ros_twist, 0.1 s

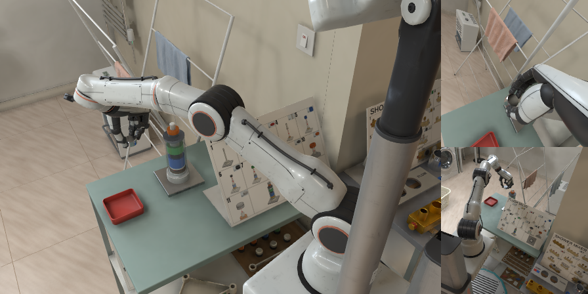R 829 89 188, 0 1 -100, 40 -91 -1, 32, tips 21 40 176, 34 94 177, 8 94 177, -14 61 79, -31 59 72. Base. Camera -233 575 1035, 60 -50 -62, -65 -76 -3

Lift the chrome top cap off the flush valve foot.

twist: {linear: {x: 0.022, y: 0.023, z: -0.224}, angular: {x: 0.02, y: 0.02, z: -0.08}}
gripper: {position: 0.017}
thumb: {thumb_x: 0.000, thumb_y: 0.000, thumb_z: 0.000}
index: {index_x: 0.000, index_y: 0.000, index_z: 0.000}
middle: {middle_x: 0.000, middle_y: 0.000, middle_z: 0.000}
ring: {ring_x: 0.000, ring_y: 0.000, ring_z: 0.000}
little: {little_x: 0.000, little_y: 0.000, little_z: 0.000}
cmd_vel: {linear: {x: 0.000, y: 0.000}, angular: {z: 0.00}}
